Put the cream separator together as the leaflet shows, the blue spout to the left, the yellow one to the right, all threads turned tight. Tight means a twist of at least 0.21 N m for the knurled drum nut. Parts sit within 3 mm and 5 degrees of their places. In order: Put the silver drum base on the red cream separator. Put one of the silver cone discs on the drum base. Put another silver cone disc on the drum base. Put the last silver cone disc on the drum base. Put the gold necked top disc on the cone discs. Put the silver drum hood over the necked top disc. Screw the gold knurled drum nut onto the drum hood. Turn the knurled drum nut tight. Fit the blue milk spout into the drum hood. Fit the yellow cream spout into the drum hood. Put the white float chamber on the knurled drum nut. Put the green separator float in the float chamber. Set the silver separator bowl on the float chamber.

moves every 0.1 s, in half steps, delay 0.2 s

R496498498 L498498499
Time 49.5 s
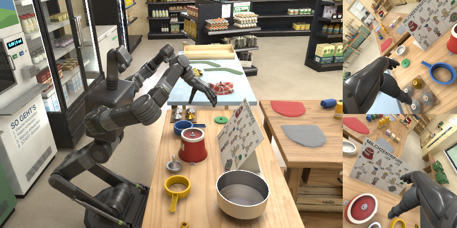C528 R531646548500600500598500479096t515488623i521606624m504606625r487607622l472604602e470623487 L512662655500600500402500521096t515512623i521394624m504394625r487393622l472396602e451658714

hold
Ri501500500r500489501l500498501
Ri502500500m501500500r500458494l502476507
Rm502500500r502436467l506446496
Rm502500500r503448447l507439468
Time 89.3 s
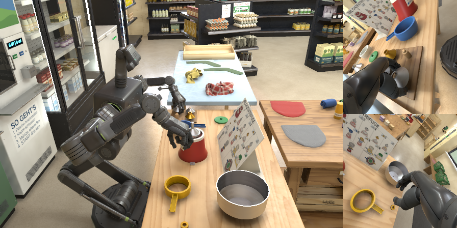C528 R502657474500600500600500492026t515526624i524567626m506567625r490540566l479539560e411641452 L501727683501600499442501582045t515485624i524422625m506428624r490459557l479459552e414683713

L504422484e514494507
L505414469e520486513
L509426441e532484517
L514444419498500499500e543484518
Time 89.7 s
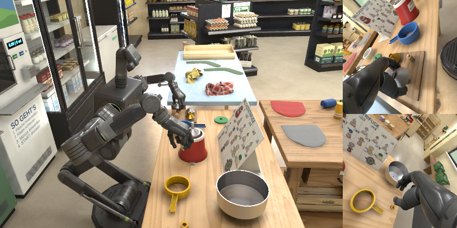C528 R502657474500600500600500492026t515526624i524567626m506567625r490540566l479539560e411641452 L502717682501600499442502581044t515484624i524422625m506428624r490458556l478458551e415682713

L516452406e555478520
L514456405e563472522
L515458404498500499500e576472520
L515458404496500498500e587466515
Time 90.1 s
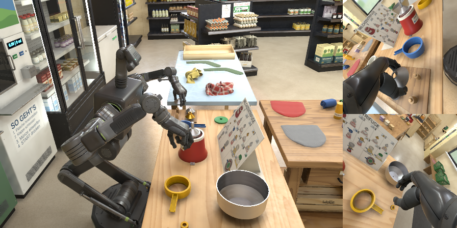C528 R502657474500600500600500492026t515526624i524567626m506567625r490540566l479539560e411641452 L504703666502600498442503581044t515484624i524422625m506428624r490458556l478458551e424677717

L514458405
L514460405496498500500
L517456405
L517456405496500498500
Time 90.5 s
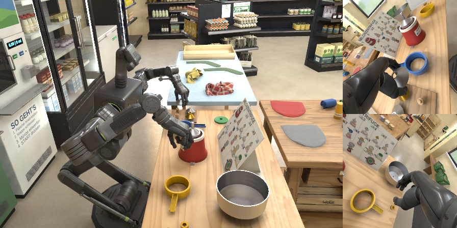C528 R502658474500600500600500492026t515526624i524567626m506567625r490540566l479539560e411641452 L507694645502600497442503582044t515484624i524422625m506428624r490458556l478458551e443669721

L515456404
L512456405496500498500
L512456405e603422446
L514458405496500498500
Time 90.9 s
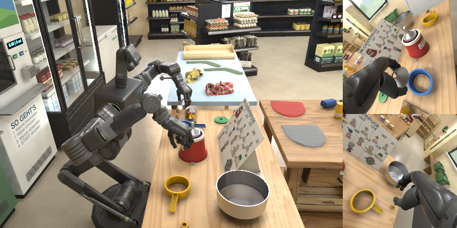C528 R502657474500600500600500492026t515526624i524567626m506567625r490540566l479539560e411641452 L511685625503600496442505581044t515484624i524422625m506428624r490458556l478458551e468655718

L512460405
L511464402496500498500
L514472401
L515482399e565444408
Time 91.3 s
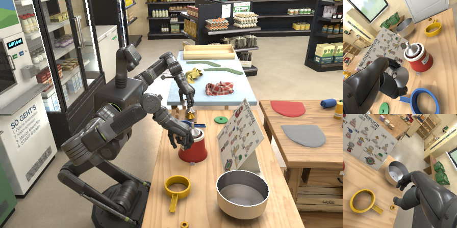C528 R502657474500600500600500492026t515526624i524567626m506567625r490540566l479539560e411641452 L514676603504600494442507581044t515484624i524422625m506428624r490458556l478458551e490638704

L512492400496500498500
L511500402
L514514405497500496500
L514526414e539492410
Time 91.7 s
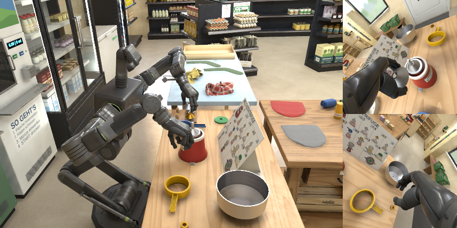C528 R503658474500600500600500492026t515526624i524567626m506567625r490540566l479539560e411641452 L517672581504600493442508581044t515484624i524422625m506428624r490458556l478458551e504626684

L508540443496500498500e527506435
L503548472e521520466
L501542494e513520484
L501530503
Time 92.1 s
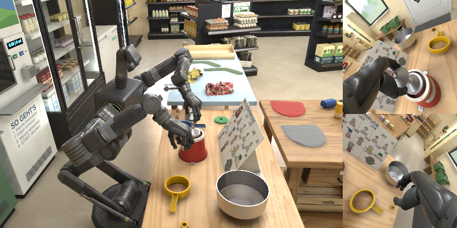C528 R503658474500600500600500492026t515526624i524567626m506567625r490540566l479539560e411641452 L520678563505600493442509581044t515483624i524422625m506428624r490458556l478458551e513624665

L498514504
L498504504
hold
hold
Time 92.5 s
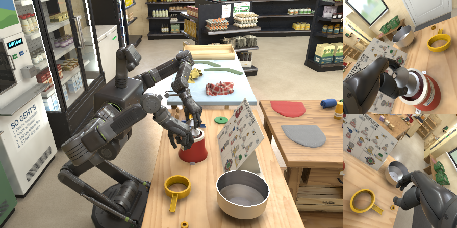C528 R502657474500600500600500492026t515526624i524567626m506567625r490540566l479539560e411641452 L520685561506599491442510581044t515483624i524422625m506428624r490458556l478458551e515628663

hold
hold
hold
L497498505
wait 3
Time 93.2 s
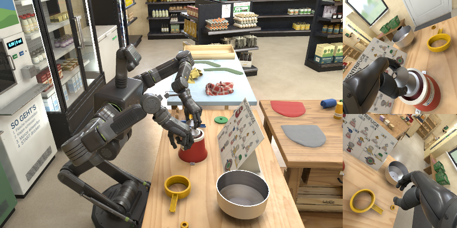C528 R502658474500600500600500492026t515526624i524567626m506567625r490540566l479539560e411641452 L520685562506599491442510581044t515483624i524422625m506428624r490458556l478458551e515628664

Lt502489499m499501501r499499499
hold
hold
hold
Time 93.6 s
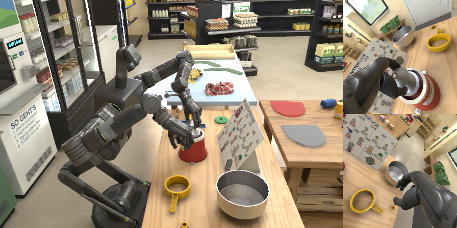C528 R502658474500600500600500492026t515526624i524567626m506567625r490540566l479539560e411641452 L520685562506599491442510581044t515483624i524421625m506427625r490458556l478458551e515628664

hold
L499500502
L501504503
L501508503
L501510503
L498510504
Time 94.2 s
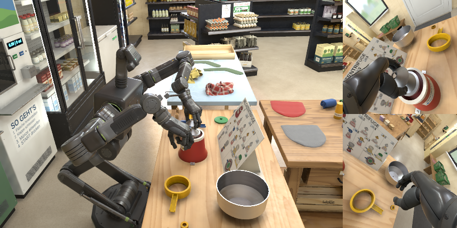C528 R502658474500600500600500492026t515526624i524567626m506567625r490540566l479539560e411641452 L520686562506599492442510581044t515483624i524421625m505427625r490457556l478458551e515628664

L498508504
hold
L499500502
L499500502
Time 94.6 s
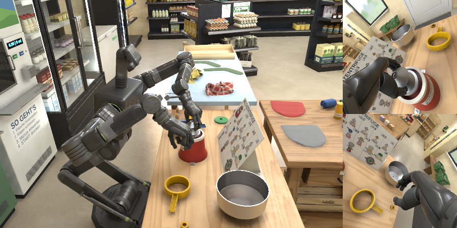C528 R502658474500600500600500492026t515526624i524567626m506567625r490540566l479539560e411641452 L520689562506599492442510581044t515483624i524421625m505427625r490457556l478458551e516630664

L499502502
hold
L499500502
L498500504
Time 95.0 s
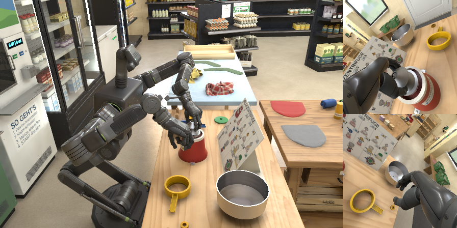C528 R502658474500600500600500492026t515526624i524567626m506567625r490540566l479539560e411641452 L520689562506599492442510581044t515483624i524421625m505427625r490457556l478458551e516630664

L498500504
hold
hold
Lt500489499i500508499m501502499
hold
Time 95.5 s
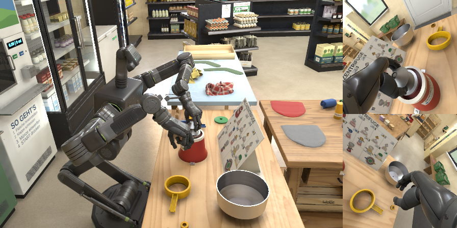C528 R502658474500600500600500492026t515526624i524567626m506567625r490540566l479539560e411641452 L520690562506599491442510581044t515483624i524421625m505427625r490457556l478458551e516630664

hold
L499502502
L499506502t501492500i499507500
L499506502t501497500i500502500m500501500
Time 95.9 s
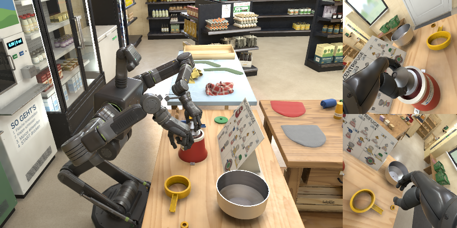C528 R502658474500600500600500492026t515526624i524567626m506567625r490540566l479539560e411641452 L520690562506599491442510581043t514483624i525421625m506428624r490457556l478458551e516630664

L499504502t500501500i500499500m500499500
L499502502t500501500i500499500
L496502503t500501500i500499500m500498500
L496504503t500502500i500498500m500497500
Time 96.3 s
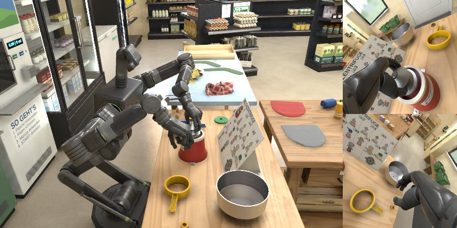C528 R502658474500600500600500492026t515526624i524567626m506567625r490540566l479539560e411641452 L520691562506599491442510581047t514485624i525420625m506427625r490457556l478458551e516631664

L499504502t500505500i500495500m500492500r500501501l500501501
Lt501512500i499488500m500483500r500501502
L499500502t502517500i499487500m500481500r500500505l501502505
Lt501512500m500488500r500501504l501501503
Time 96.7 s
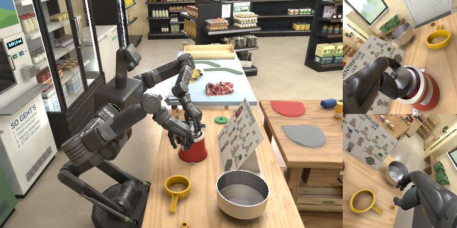C528 R502658474500600500600500492026t515526624i524567626m506567625r490540566l479539560e411641452 L520692562506599492442510581056t514489624i525416625m507421625r490458556l478459551e517632663

L498494504t500504500i500498500m500496500r500501507l501501506
L498470504t500498500i500501500
L498440504i500502500r500501505l500501504
L499414506r500500502l500500502e477452513
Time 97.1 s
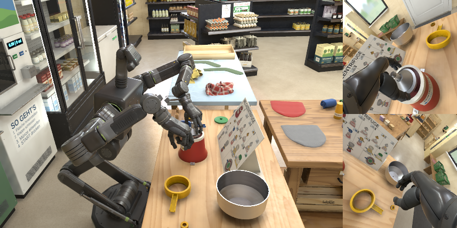C528 R502658474500600500600500492026t515526624i524567626m506567625r490540566l479539560e411641452 L520692562506599492442510581081t515502624i524405625m507406625r490459563l479460557e517632663

L501406516e472452519
L501440550502496501500e471478550
L502482587501492503500e467508580
L503514606501490503500e462528598
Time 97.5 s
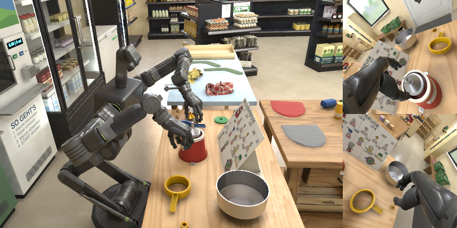C528 R502658474500600500600500492026t515526624i524567626m506567625r490540566l479539560e411641452 L520674565506599492442510581079t515500624i524407625m507406625r490459566l478461559e512624666

L504528608502490501500
L503532606504492502500
L501532605504492502500
L502530607504492502500
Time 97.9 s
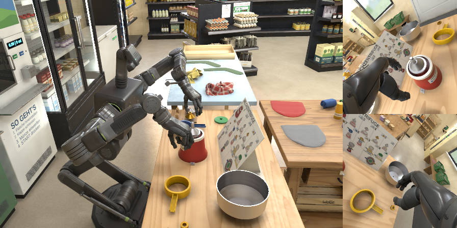C528 R503658474500600500600500492026t515526624i524567626m506567625r490540566l479539560e411641452 L521678587505600493436509576079t515500624i524407625m507406625r490459566l478461560e504629686

L503530606502492501500
L501532605501490503500
L503532606503490504500
L503532606504492502500
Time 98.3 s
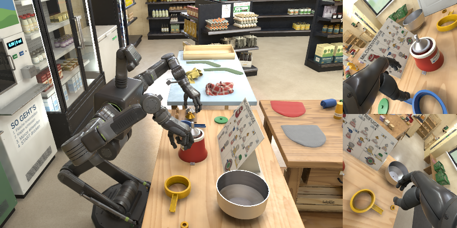C528 R502657474500600500600500492026t515526624i524567626m506567625r490540566l479539560e411641452 L522685609505600494431508572079t515500624i524407625m507406625r490459566l478461560e489642705

L502532603504492502500
L501532605502492501500
L504530604502492501500e402554523
L504530604504490502500e413554510
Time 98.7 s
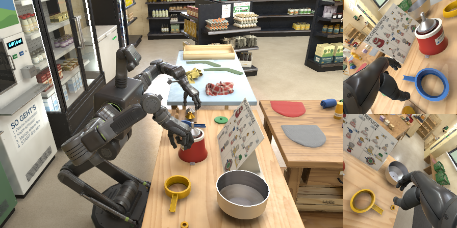C528 R502657474500600500600500492026t515526624i524567626m506567625r490540566l479539560e411641452 L522692632503600496427505568079t515500624i524407625m507406625r490459566l478461560e468655718

L504530604504490502500
L505530602502492501500
L505532602504492502500
L505532602504492502500e445530493
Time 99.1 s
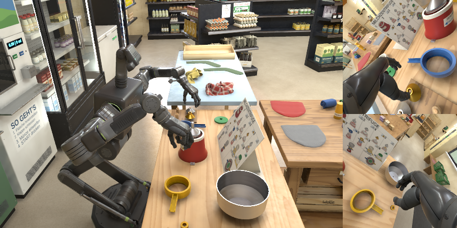C528 R502657474500600500600500492026t515526624i524567626m506567625r490540566l479539560e411641452 L523699655503600497422504563079t515500624i524407625m507406625r490459566l478461560e447667721

L503532597502492501500
L503536576502494501500
L500540555502494501500
L502534526
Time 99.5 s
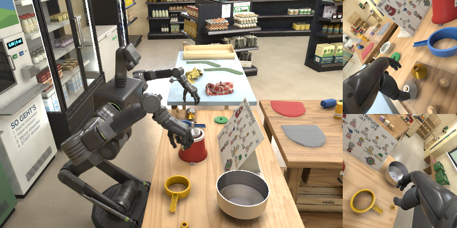C528 R502657474500600500600500492026t515526624i524567626m506567625r490540566l479539560e411641452 L524707676502600498419503558079t515500624i524407625m507406625r490459566l478461560e434673720

L502526510
L500516500
hold
hold
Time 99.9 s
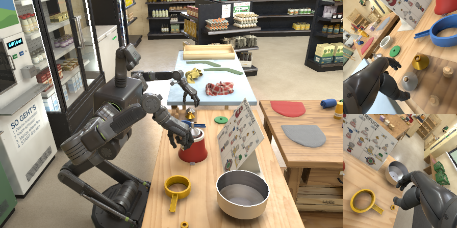C528 R502657474500600500600500492026t515526624i524567626m506567625r490540566l479539560e411641452 L524714682502600498418502557079t515500624i524407625m507406625r490459566l478461560e431674720

hold
hold
hold
L502498496
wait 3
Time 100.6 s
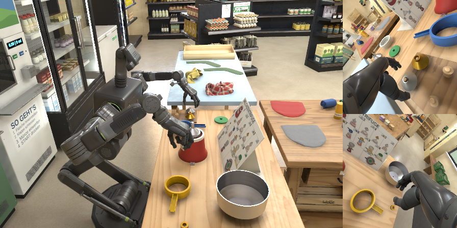C528 R502657474500600500600500492026t515526624i524567626m506567625r490540566l479539560e411641452 L524714681502600499417502556079t515500624i524407625m507406625r490459566l478461560e431673720

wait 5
L500518500e501506498
L500536500e496508498
L500544500e496506498
L500540500e501502498
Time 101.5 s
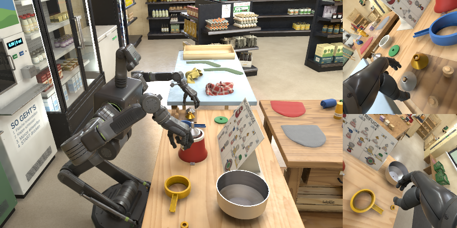C528 R502658474500600500600500492026t515526624i524567626m506567625r490540566l479539560e411641452 L524717681501600499418502557079t515500624i524407625m507406625r490459566l478461560e431674720

L498534499e498502499
L500522500
L500512500
Lt500497500i500503500m500503500
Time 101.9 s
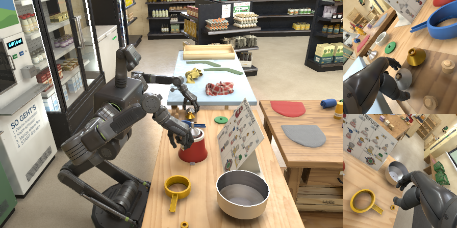C528 R502657474500600500600500492026t515526624i524567626m506567625r490540566l479539560e411641452 L524725681502600499417502556079t515500624i524407625m507406625r490459566l478461560e430675719

L501500498t500491500i500509500m500509500
L501502498t500488500i500513500m500512500
L500504500t500488500i500512500m500512500
Lt500489500i500510500m500511500
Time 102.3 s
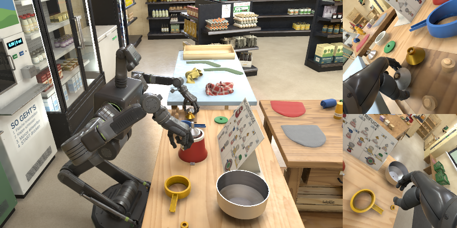C528 R502657474500600500600500492026t515526624i524567626m506567625r490540566l479539560e411641452 L524726681502600499418502556068t515495624i524413625m507412625r490459566l478461560e430675719

L500504500t500498500i499500500m500499500
Lt500494500i499500500m500498500r500500499l501500499
Lt501489500i499502500m500499500r500500497l501500497
L500504500500500500500i500505500
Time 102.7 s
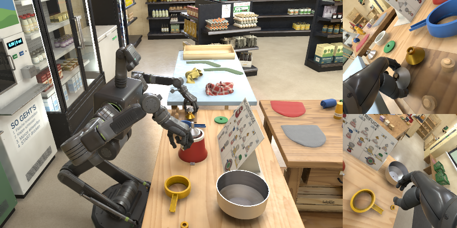C528 R502657474500600500600500492026t515526624i524567626m506567625r490540566l479539560e411641452 L524727681502600499417502556055t515490624i524419625m507421625r490459566l478461560e431674719

Lt501486499i500507499m500506499r500500497
Li500508499r500500497l501500498
Lt501486498m500504499l501500498
Lt501487499i500507500m500504500r500500497l500500498
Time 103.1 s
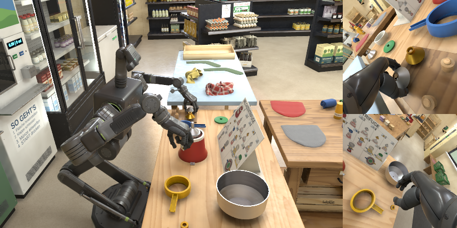C528 R502657474500600500600500492026t515526624i524567626m506567625r490540566l479539560e411641452 L523727681501600499417501556051t515488625i524421625m507423624r490460562l479461557e431674720

Lt501488499i499508500l500500498
Li499509499r500499497l500500498
Ll500499498
hold
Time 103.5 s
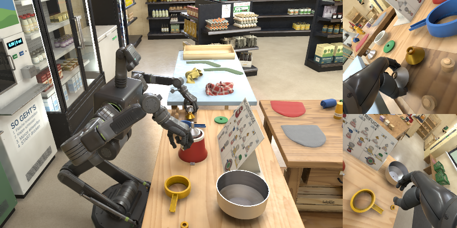C528 R502657474500600500600500492026t515526624i524567626m506567625r490540566l479539560e411641452 L523727681501600499417501556045t515484624i524422625m507427624r490460559l479461554e431674720

L502500501t501488499r500499498l500499499
L502478501
L501450498
L499424486i499508500r500499499l500499499e504500500
L498414470500502500500e517498502
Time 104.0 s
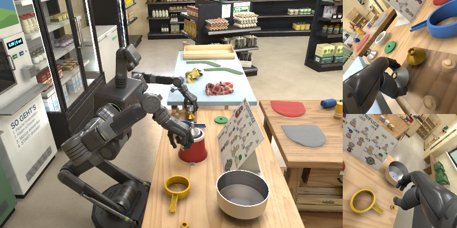C528 R502657474500600500600500492026t515526624i524567626m506567625r490540566l479539560e411641452 L524723681501600499417502556044t515484624i524422625m506427624r490458557l478459552e431674720

L499424443500506500500e528492506
L497442419498508499500t502490499i499510499e539484507
L498452410498508499500e548478507
L498456406498508499500e558476506
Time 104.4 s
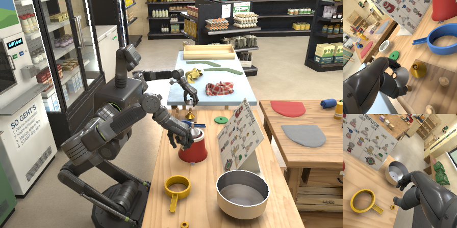C528 R502657474500600500600500492026t515526624i524567626m506567625r490540566l479539560e411641452 L523707672502600499419502559044t515483624i524421625m507427624r490457556l478458551e434673720

L498456406498508499500e566470503
L496458405498508499500e572462502
L496458405496508498500e578458494
L495458407496508498500
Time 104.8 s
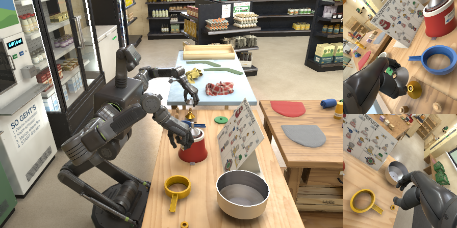C528 R502657474500600500600500492026t515526624i524567626m506567625r490540566l479539560e411641452 L523698652503600498423503563044t515483624i524421625m507427624r490457556l478458551e446668721

L497456408498508499500
L496456405498510499500
L496456405496510498500
L495458407496508498500
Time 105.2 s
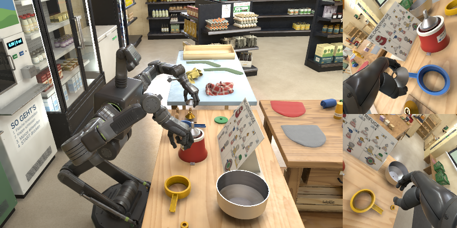C528 R502657474500600500600500492026t515526624i524567626m506567625r490540566l479539560e411641452 L522689632504600497427505568044t515483624i524421625m507427624r490457556l478458551e464657719

L495456407498508499500e583430447
L497456408498508499500e575426440
L496458405497508496500
L494464404497508496500
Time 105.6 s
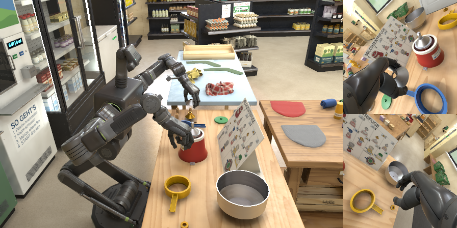C528 R502657474500600500600500492026t515526624i524567626m506567625r490540566l479539560e411641452 L521679611504600495432506573044t515483624i524421625m507427624r490457556l478458551e484643710

L495472402496508498500
L496482401498508499500e558452413
L494492400498508499500e551456407
L494500400496508498500e548470405
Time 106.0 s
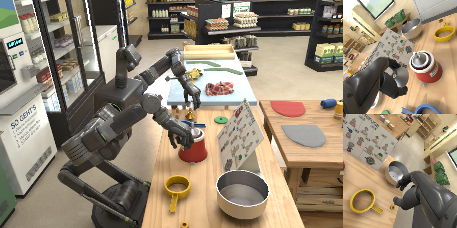C528 R502658474500600500600500492026t515526624i524567626m506567625r490540566l479539560e411641452 L521673590505600494436508576044t515483624i524421625m507427624r490457556l478458551e499630693

L495514407496508498500e542484412
L495528416496508498500
L497542446
L497546476i499509499m500502499
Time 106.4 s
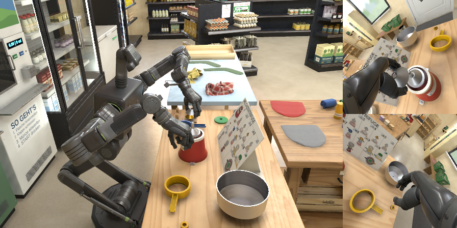C528 R502658474500600500600500492026t515526624i524567626m506567625r490540566l479539560e411641452 L520675568505600493441509580044t515483624i524421625m507427624r490457556l478458551e509623673

L497540496
L499528502
L501514503
hold
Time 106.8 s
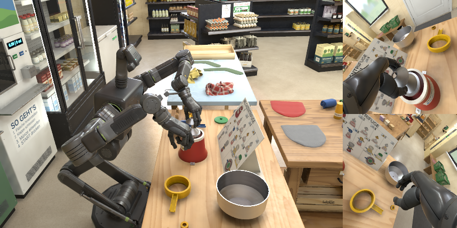C528 R502658474500600500600500492026t515526624i524567626m506567625r490540566l479539560e411641452 L520684562506600492442510581044t515483624i524421625m506428624r490457556l478458551e514626664

L498498504
hold
hold
hold
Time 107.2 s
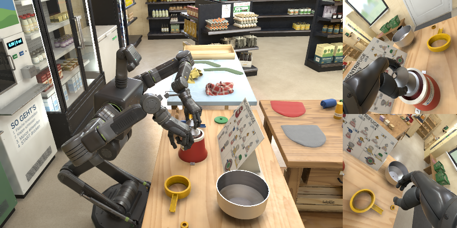C528 R502658474500600500600500492026t515526624i524567626m506567625r490540566l479539560e411641452 L520685562506600492442510581044t515483624i524421625m506428624r490457556l478458551e515627664

hold
hold
L498498504
hold
hold
L498498504
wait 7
L501502503
L502506501
L502508501
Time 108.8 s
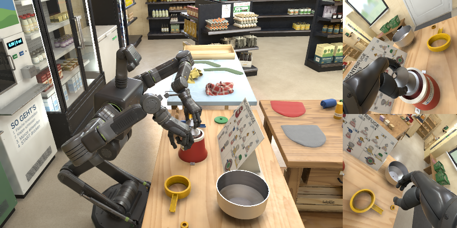C528 R502658474500600500600500492026t515526624i524567626m506567625r490540566l479539560e411641452 L519685562506599492442510581044t515483624i524421625m506428624r490457556l478458551e515628664

L502510501
L499510502
L498506504
L498502504
